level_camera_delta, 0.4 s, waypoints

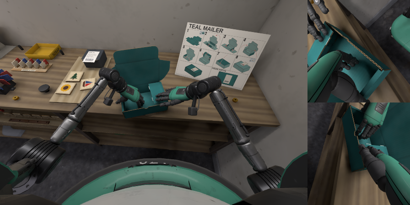R 110 505 322, 13 99 4, -88 9 46, 31, tips 55 104 74, 27 144 97, 4 155 100, -17 142 102, -40 121 88. L -126 545 361, -28 95 13, -96 -29 4, 96, tips 16 19 120, 19 -99 126, 4 -99 125, -12 -96 122, -28 -97 106. Base. Head -1 55. Camera 1437, 0 82 57, 100 0 0

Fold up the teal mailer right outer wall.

R502505497498506496499t500500500i500500499m502499502r499503496l499502497 L503514499499501501493t499480506i502502501m500500500r500500500l500499499 B500500500
